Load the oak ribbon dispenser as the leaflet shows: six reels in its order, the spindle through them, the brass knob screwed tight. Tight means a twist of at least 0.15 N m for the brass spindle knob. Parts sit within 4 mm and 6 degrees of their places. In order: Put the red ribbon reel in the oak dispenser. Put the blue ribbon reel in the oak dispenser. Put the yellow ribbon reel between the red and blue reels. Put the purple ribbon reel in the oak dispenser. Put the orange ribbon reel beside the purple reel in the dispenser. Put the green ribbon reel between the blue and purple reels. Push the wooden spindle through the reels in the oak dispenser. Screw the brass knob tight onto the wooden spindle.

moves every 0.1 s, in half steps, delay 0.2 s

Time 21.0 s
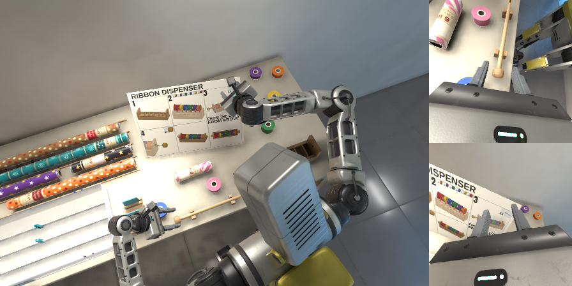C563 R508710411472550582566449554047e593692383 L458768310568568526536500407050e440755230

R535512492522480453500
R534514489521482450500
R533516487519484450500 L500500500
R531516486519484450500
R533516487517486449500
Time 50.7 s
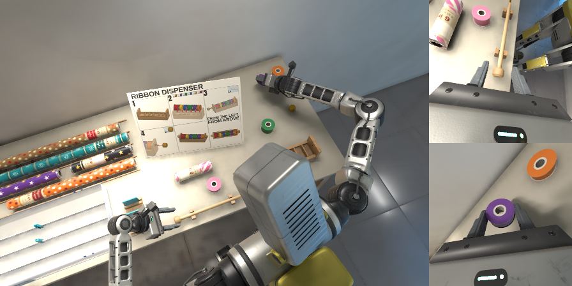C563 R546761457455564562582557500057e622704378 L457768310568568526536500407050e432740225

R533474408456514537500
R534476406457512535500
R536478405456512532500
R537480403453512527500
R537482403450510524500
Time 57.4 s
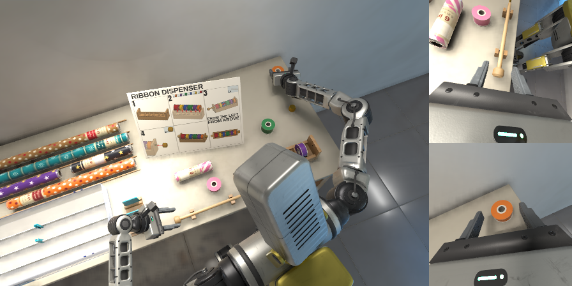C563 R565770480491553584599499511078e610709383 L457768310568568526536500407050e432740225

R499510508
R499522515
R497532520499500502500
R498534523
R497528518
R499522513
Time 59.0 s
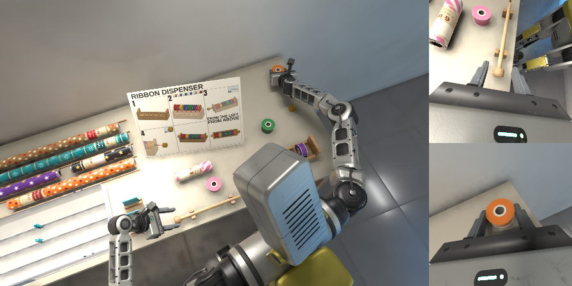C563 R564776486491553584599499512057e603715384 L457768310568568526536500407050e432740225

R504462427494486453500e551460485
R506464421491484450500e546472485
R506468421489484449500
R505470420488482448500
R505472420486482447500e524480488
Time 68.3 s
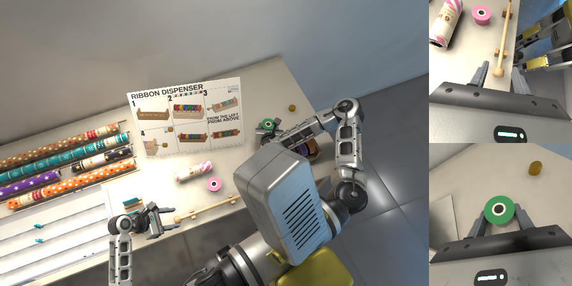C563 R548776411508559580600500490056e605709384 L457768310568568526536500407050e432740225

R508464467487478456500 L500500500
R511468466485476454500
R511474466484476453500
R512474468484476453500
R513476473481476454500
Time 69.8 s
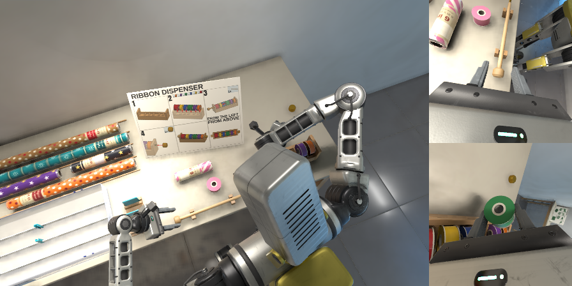C563 R559755391544569558523429566056e596686381 L458769310568568526536500407050e432740225

R517488477461478468500e502486494
R518490475459478472500
R518494470458478475500
R518502464453478482500
R518510460451476488500
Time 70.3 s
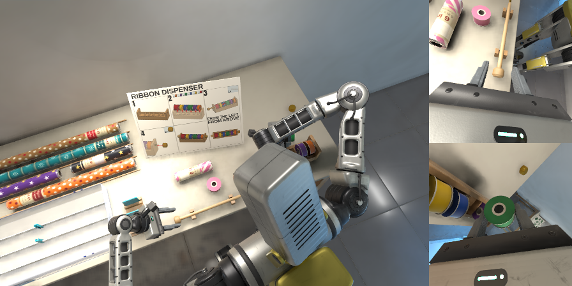C563 R564752385555572543488457589056e598684380 L457769310568568526536500407050e432740225

R517516461454476491500
R514520464461480496500
R509526476475486499500
R505532487487492499500
R501524496
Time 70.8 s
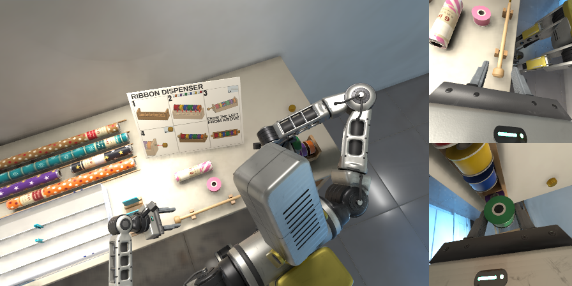C563 R568755375555580523466497594056e604688381 L458769310568568526536500407050e432740225

R500514500
hold
hold
hold
R498510499
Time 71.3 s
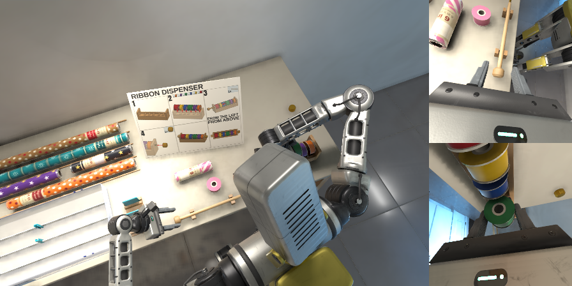C563 R569760374555581522464500593056e603690381 L458769310568568526536500407050e432740225

R499522497497502501500
R499532497e490510505
R498538499
R500532500
R500524500
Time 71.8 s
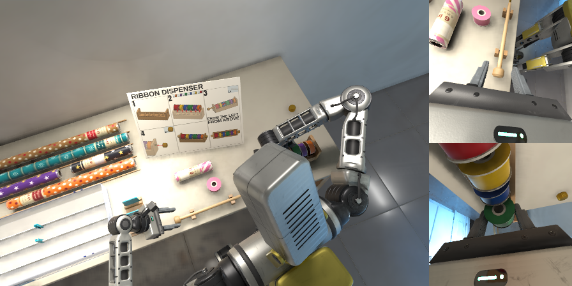C563 R568765373555581520464501593056e601692383 L458768310568568526536500407050e432740225

R500514500
R500506500500500500522
R500502500
hold
hold
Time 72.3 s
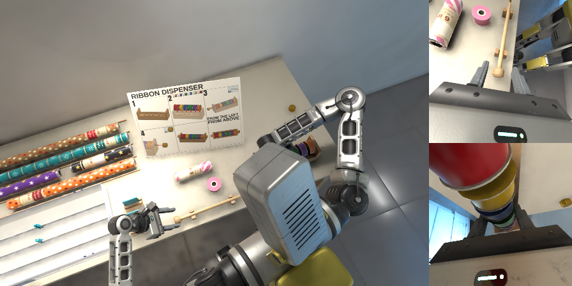C563 R568770373555581520464501593076e600694383 L458769310568568526536500407050e432740225

hold
hold
R500482500 L500510500
R499462502502502501500 L500522500500498500500
R498444510513510501500 L501532498
R498436521524522498500 L502536501
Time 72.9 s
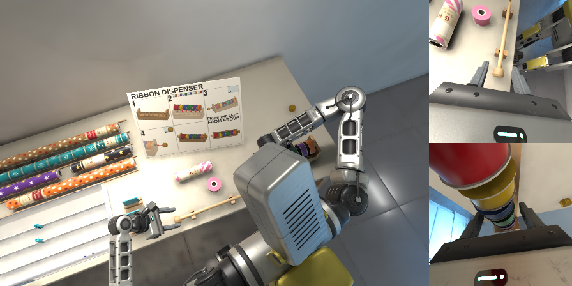C563 R568767374554581520465500594078e601692382 L458770310568568526536500407050e433741225

R498444533532532499500 L502532501
R496460539540536500500e485472494 L500522500
R495470541546536503500e479470494 L498514499
R495472541547536505500e474464490 L498508499500500500470
R498480540546536509500e480468490
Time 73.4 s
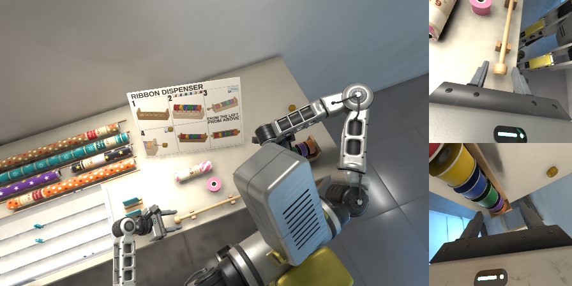C563 R567754381560575528489472596078e599684380 L458778310568568527537500407050e434743225

R500488540547534511500
R501494541547532516500
R501500541545530522500
R501504541544530525500
R501508541542530525472 L500498500
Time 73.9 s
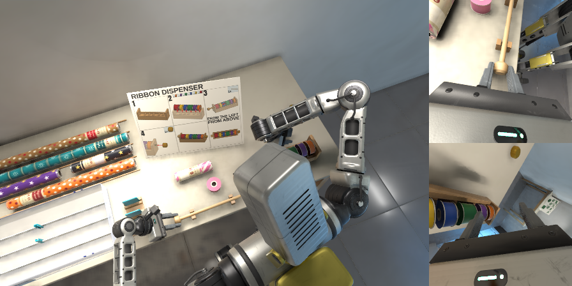C563 R567750393562567540524435572078e597680379 L458778310568568527537500407028e434743225

R501512541541530526500 L500486500
R503514542542530531500 L502472507
R506516541541528533500 L506466534501498496500
R506518541538526534500e519512501 L511466566501498492500
R506518541538526536500 L509474578500500496500
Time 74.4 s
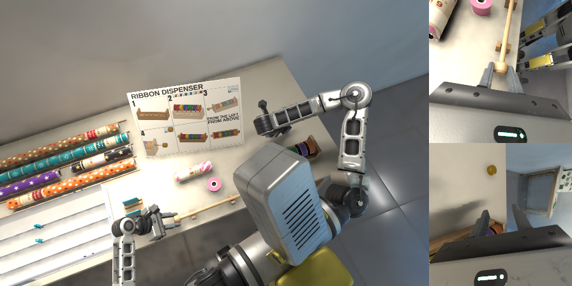C563 R568752404557566549560426531050e601684380 L458774311568568527537500407028e433744227

R507518543539524538500 L507484578499500504500
R512522543538520540500e539536500 L511492560500500504500
R513526544538516540500e556548498 L515496540503502503500
R518530543537510544500e570562490 L517498523
R520532542533504547500e581564479 L518500513
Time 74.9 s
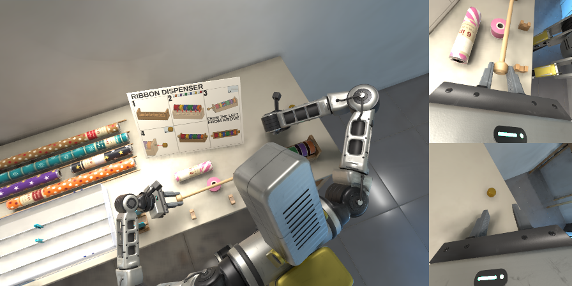C563 R570758416545565561586449491050e611692380 L461770330569568526537499407028e433750247

R522532538530500546500e577558472 L520500510
R519530535527498542500 L521500508
R515526529518498532500 L519500507
R511522521509498521500 L515500506
R505516515 L511500504
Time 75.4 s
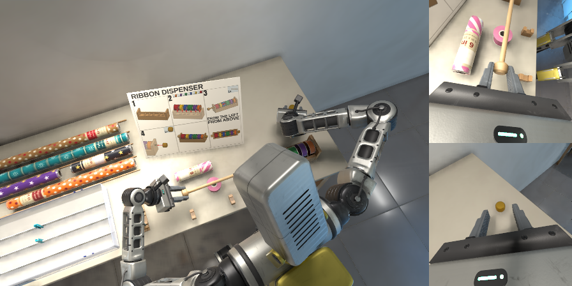C563 R575767427521560577597493479050e629705374 L466770334568568527536500407028e434752250

R502510507501500503500 L507500503
R499506502
hold
hold
hold
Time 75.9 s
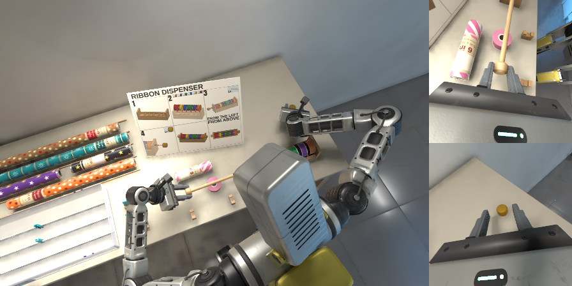C563 R576770430517559579598500479050e631707373 L468770334568568527536500407028e434752251

R502510507 L508498501
R503520514e499516502 L519496505498500499500
R506530519 L537496514
R507534522 L556498521
R505530521 L571498527
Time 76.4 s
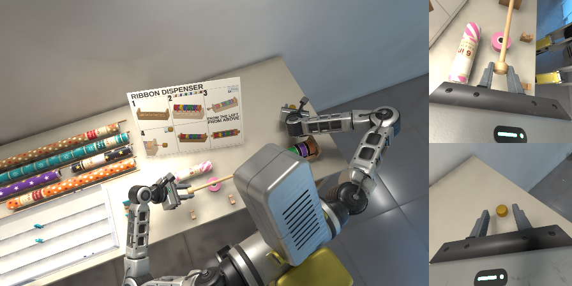C563 R577774432517559579598500479050e630709373 L472769336568568526536499407028e435754253

R503524514 L579500530500500500500
R502514507 L582500531
R501506503500500500470 L582500531
L583500529
R499500502 L583500529
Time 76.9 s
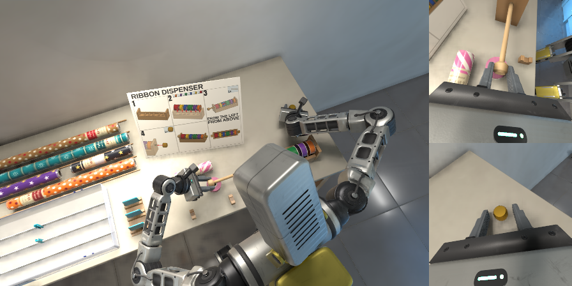C563 R577780436517559579598500479045e628711375 L494769344568569526536499407028e440759265

L582500531
L577500529
L564500524
R500496500 L547500518
R500482500 L528500511
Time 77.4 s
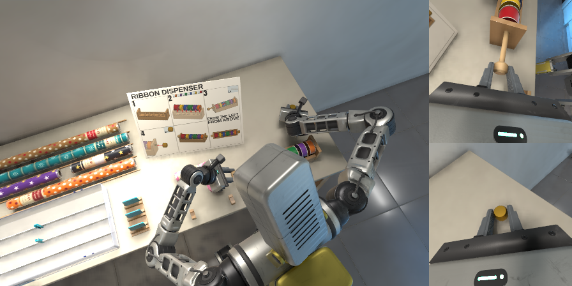C563 R577780436517559579598500479029e628711375 L515769353568569526536499407028e449762279

R501462498499498502500 L515500506
R505436491498496510500
R512418485498492521500
R520424476493486536500
R527440463487482546500
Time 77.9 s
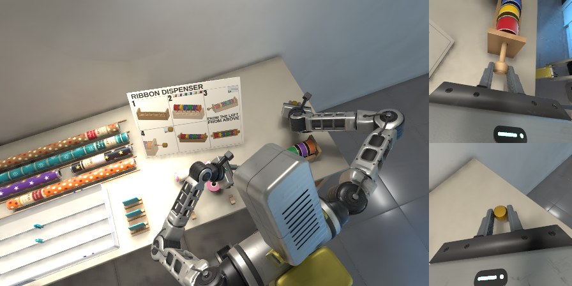C563 R579766434509561579598508483029e638709368 L519769354568568526536499407028e451762282

R530458454485484552500
R533474446483492556500
R535492443481500555500
R536508439478504553500
R536516434476508551500e522534393
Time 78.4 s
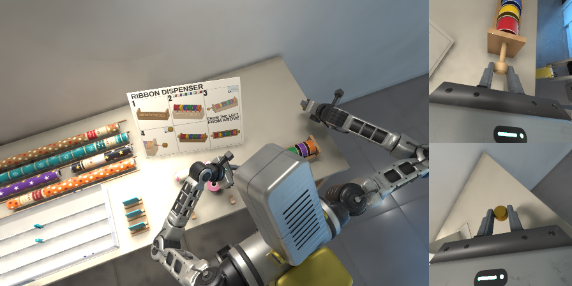C563 R587757421470567568585551487029e659718337 L519769354568568526536499407028e451762282

R536520434473512549500e513530398
R533526436467510547500e505522414
R534528440464508544500e498524426
R532528444460508543500e493524444
R527528446457504539500e493520461
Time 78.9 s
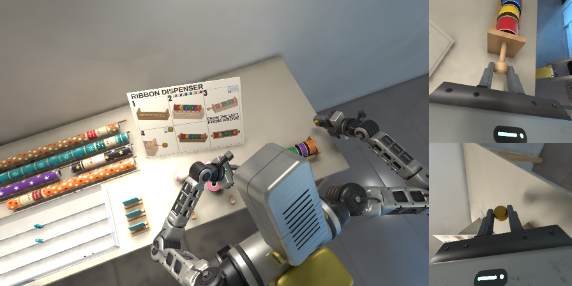C563 R597762404445564553552576462029e662726311 L519769354568568526536499407028e451762281

R523528451455502534500e494514481
R518524458458502527500e497508492
R512520468468500518500
R504518478477500510500
R499512487487500506500
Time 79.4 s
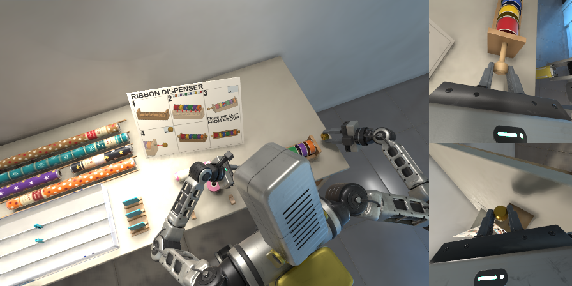C563 R603769391428562531529568432029e661729305 L519769354568568526536499407028e451762281

R496506494
R496504499
hold
hold
hold
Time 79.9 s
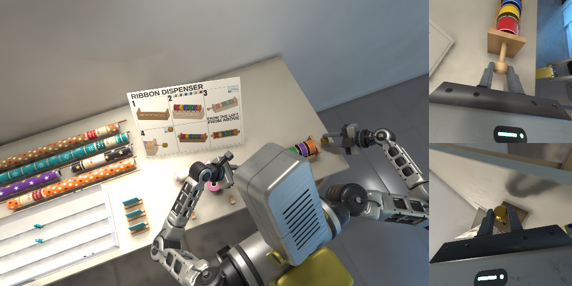C563 R603771390426562527527564428029e661729305 L519769354568568526536499407028e451762281

L506502500
L512504502503500499500
L517504506
L517504506
L519504507
L519504505
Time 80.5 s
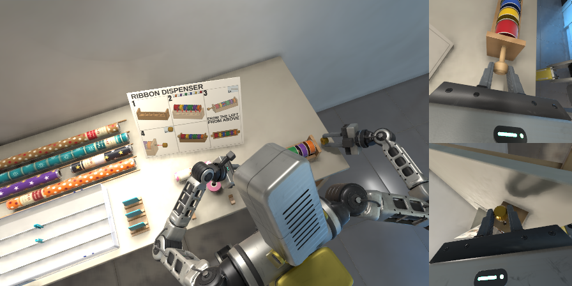C563 R603771390426562527527564429029e661729305 L522770355569567527536500407028e453763283

L518504505
L513504505
L509504504
hold
hold
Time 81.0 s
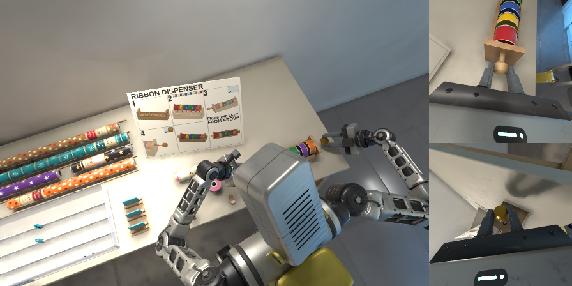C563 R603771390426562527527564429029e661729305 L525770357569567527536500407028e455763285

R496496494 L507502503
R490492486501502498500 L515500506499502502500
R489492485 L519500507
R486494486 L519498507499502502500
R486496491 L515498506499504502500
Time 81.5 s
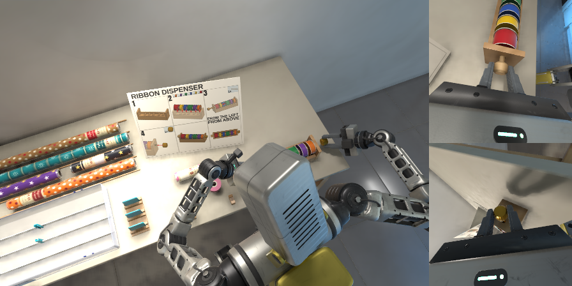C563 R601770387427562528527564428029e661728303 L528770358568568527536500407028e457763287

R488498493 L511498504
R489500496
R491500496
R493500497
R494500498
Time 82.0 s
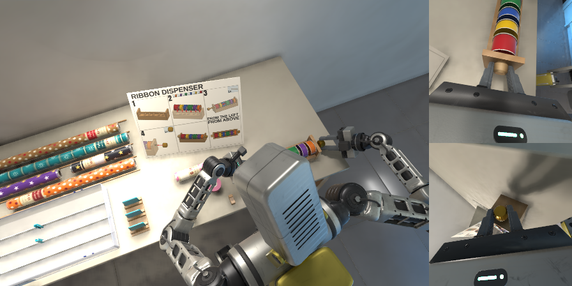C563 R598769385427562528527564428029e661727302 L530769359568569526535500406028e458762289

Re498506499
hold
hold
R494500500 L503500499501500498500
R490498498496502499500 L503500499504498500500
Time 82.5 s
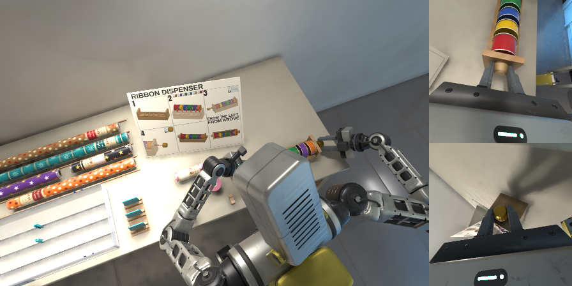C563 R597769385427562528527564429029e661727302 L530769359568569526535500406028e458762289

R493500497478502491500 L503500499516498504500
R496500499457500484500e513456571 L502498501531498510500
R497500497436500478500 L501500503544500514500
R497500497423500473500 L501498503553502518500
R495500496419500471500e480462636 L501498503556502521500
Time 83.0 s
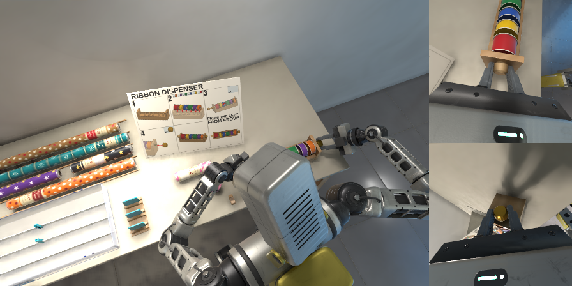C563 R596769385436576508533537413029e663718316 L530770359562567541536523410028e457764284

R498500495417500471500 L501498503556502521500
R498498495417500471500 L501498503557502519500
R498498495417500471500 L501498503557502519500
R496498494417500471500 L501498503556502521500
R497496497419500471500e419504602 L502496501554502521500e507516447
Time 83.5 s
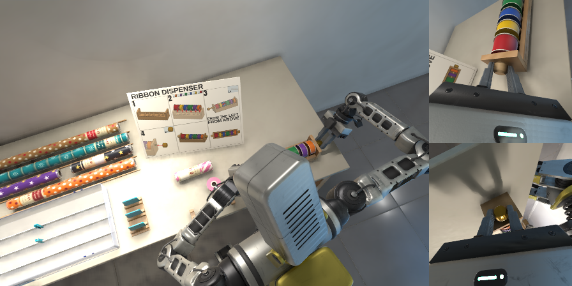C563 R596770384460574446532456416029e652712352 L529769359550547573526572435028e457771271

R496496499438500477500 L502498501543502516500
R496496499461500485514 L502500501528502511514
R497498497479502492512 L503500499513502505513
hold
hold
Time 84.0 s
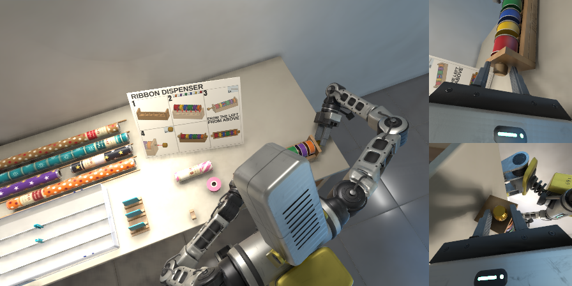C563 R596769383471546416520417448041e637714368 L530769360546527585515592463042e459774261

R500500500504500501500 L499500502496500500500
R502502501524500509500 L497502501472500489500
R505502504549500518500 L496502499444500479500
R505502504571500527500 L497504497418500469500e479462582
R500502504586500533500 L501504496401500462500
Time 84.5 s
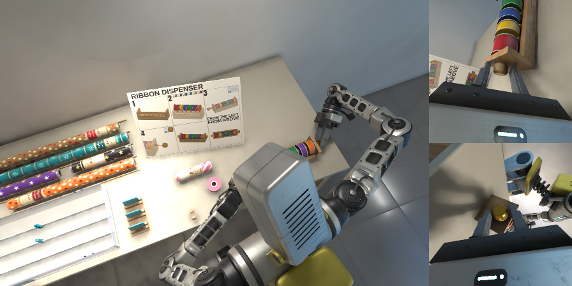C563 R596769383467558426525430434041e643712363 L529769360548541577522580444041e457772267

R499502504592500535500 L503502493393500461500
R500500504592500533500e563518357 L504500491391500461500
R499498504590500534500 L503498493393500459500e524468571
R499498504590500534500e526544347 L505498493393500459500
R499498504592500535500 L503496493393500459500
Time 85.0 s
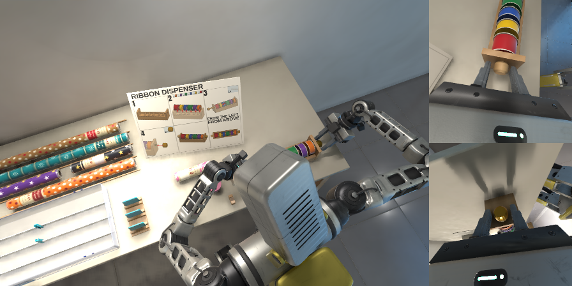C563 R596770384443581489536513408041e662714328 L530770358571568518537486408041e459762290

R499498504588500533500e482584356 L502496494397500461500
R499498502567502526500e475566396 L501496498421500470500
R497498501543500516479e482534440 L500498500450500481479
R500500500521500508500e492508476 L500500500476500491500
hold
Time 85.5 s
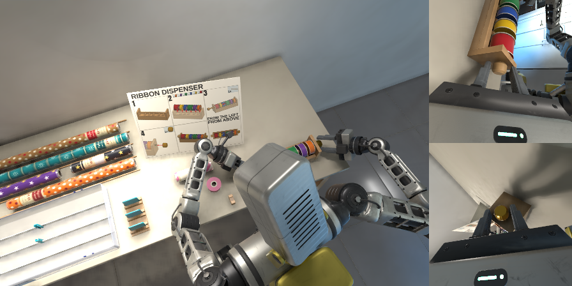C563 R595769385424553538523577440039e660730296 L530769357589537473520415450029e469758302

hold
R502500501496500499500 L500502500506498502500
R502500501479500492500e521446536 L500502500524498509490
R501500498461500485500 L499504502547500518500
R501500498441500480500 L497504501567500526500
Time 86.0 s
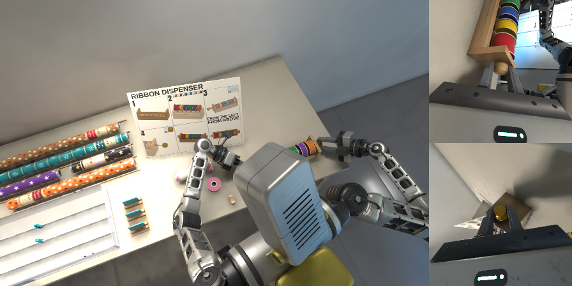C563 R596769385424553538523577440029e659730296 L530769357589537474520416450028e469758302

R501502498428500475500 L497504503582500531500
R499502497423500471500 L497504503588502533500
R501500496423502471500e482478620 L497502503588502533500
R501502496423502471500 L496502505588502533500
R501500498423500471500 L498500506588504533500
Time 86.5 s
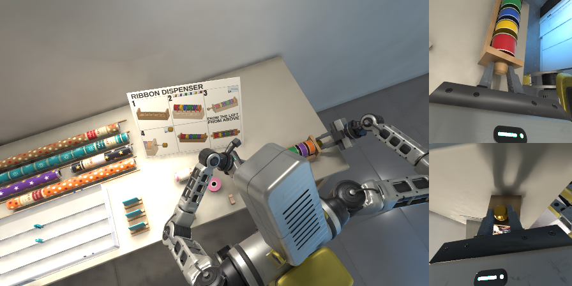C563 R596769384442581489536513408029e662708329 L530769358571568519538487408028e458762290

R501500498423500471500 L496500505588504533500
R501500496425500472500 L497500503588502533500
R501500496425500472500 L499498504588502533500
R501498496427500472500e429524584 L499498504583502534500e507532419
R501498498444500479500 L499498502565502527500
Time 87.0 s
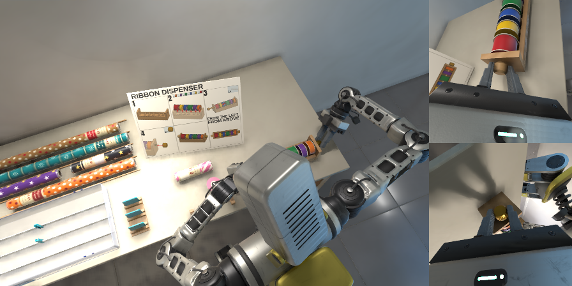C563 R596769384464565433529439426029e647713359 L529769359551548571527570434028e456770271

R500498500466500487515 L500498500543502516514
R501500498483500494512 L500498500522502509513
L500500500505500504500
R500500500
R500500500504500501500 L500502500494500498500
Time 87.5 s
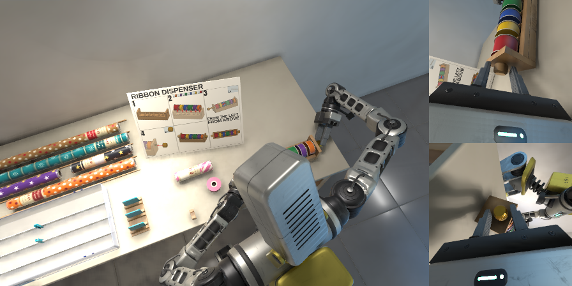C563 R596769383471546416520417448041e637716368 L529768359546527585514592463041e459774261

R500500500524500509500 L497502501472500489500e485486533
R499502502549500518500 L497504501444498479500
R501502503571502527500 L501504498418500469500e483462585
R500502504586502533500 L504504495399500462500
R499502504592500533500 L503502493393500461500
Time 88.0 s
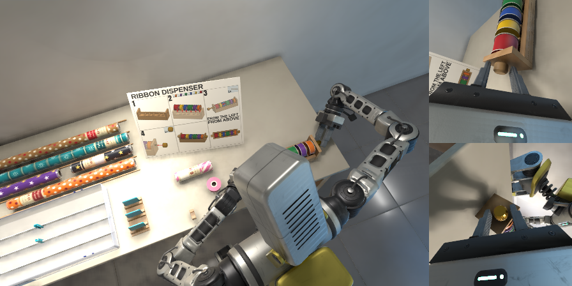C563 R596769384463567435529442424041e648712357 L529770360551550570527567431041e455769272

R498500506592500533500e562488365 L503500493393502459500e514462580
R498498506592500535500 L503498493393500459500
R499498504592500535500e532518354 L505496493392500459500e520484538
R501498503592500535500 L505496493393500459500e543482555
R499498502588500533500 L503494497399500462500
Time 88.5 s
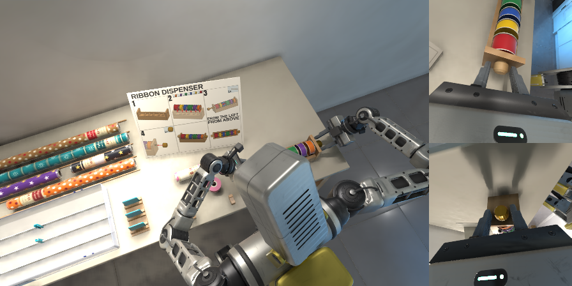C563 R596769385437578503534531411041e663710321 L530770358577564505535465413041e460760293

R499498502567500526500e483576397 L503496499421500470500
R499498502543500516479 L500500500450500481479
R499500502521500508500 L500500500476500491500
Re498504495
L500500500500500500500
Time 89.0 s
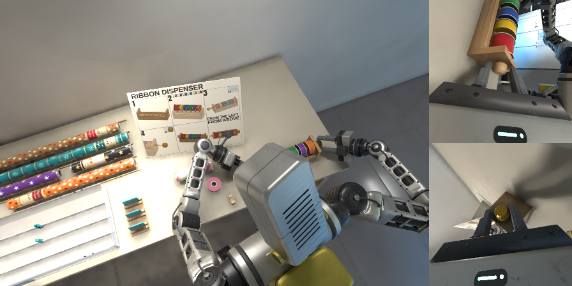C563 R595769385423551539522578442029e661726297 L530769357590535473519414453028e469758302

R500500500496500499500 L500502500504500501500
R502500501481500493500 L500502500524500509500
R500500500461500485500 L497502501549500518500
R501502498440500477500e517422590 L497504501567500526500
R501502498428500475500 L497504503580500531500
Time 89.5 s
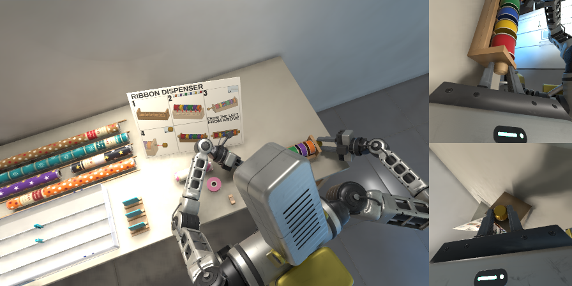C563 R596769385426560531527567431029e663717304 L530769357587546480525426438028e466758300

R501502498425500473500 L497502503588502533500
R499502497423502471500 L497502503590502534500
R501502498423502471500e469500621 L499502504588502533500
R501500498423500471500 L498500506588504533500
R501500496423500471500 L498500506588504533500
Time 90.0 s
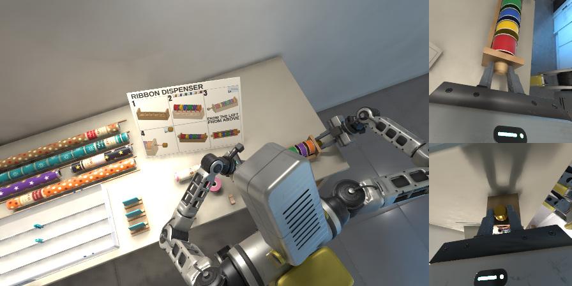C563 R596769384447582478536498407029e660707336 L530769358566568531538505408028e456762287

R500500496423502471500 L499500504588502533500
R500500496423500471500 L499498504588502533500
R501498498427500472500e431526585 L499498504584502532500
R501498498444500479500 L499498502565502525500
R501498498466500487514 L502498501542502518514
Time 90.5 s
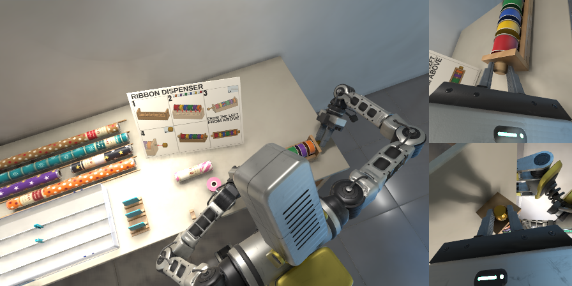C563 R596769384466561428527433431029e647713359 L529769359549544575524576440028e455770272

R501500498483502494512 L502498501520502510513
L500500500
hold
hold
hold
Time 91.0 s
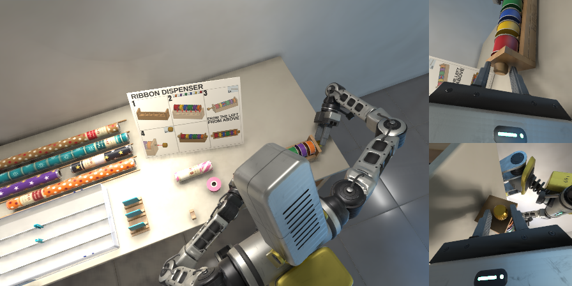C563 R596769383471546416520417448041e637716368 L529768359546527585514592463041e458774261

R501502498524498509500 L499502502470500489500e485482533
R501504498550496519500 L499504502440498477500
R500504500571498527500 L500504500418498469500e481460585
R499502504582500531500 L501506496403500463500
R500500504588500533500 L502500494397502461500
R500500504590500534500 L504498491395502460500
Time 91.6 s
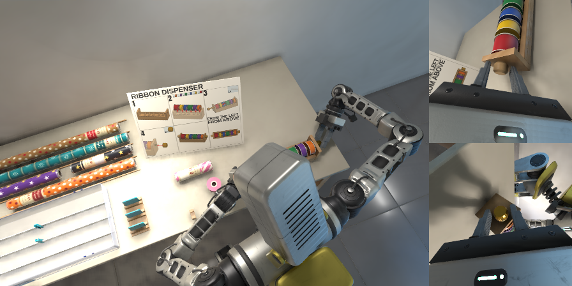C563 R596770383462571440532449420041e652710352 L529770360553554565530559425041e454766278

R499500504591500537500 L505498491393502459500
R499498504591500537500e535504357 L505498493392502459500
R500496504592500535500 L503496493393500459500
R499498504590500534500e502564360 L502496494396500463500
R499500502568502528500 L501498498419500471500
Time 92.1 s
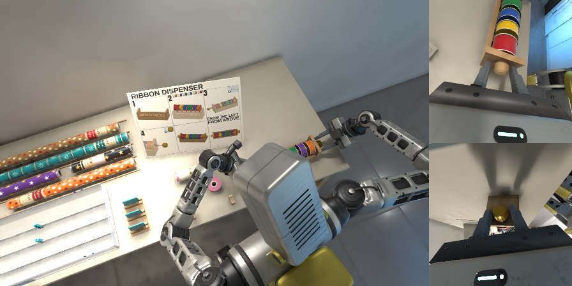C563 R596769384435576508535539414041e664709315 L530769358579561499533456416041e462758296

R499498502546500520479 L500496500448500480479
R500500500524500509500 L500498500474500490500
R500502500 L500502500491500496500
hold
R500500500496500499500 L500500500504500501500
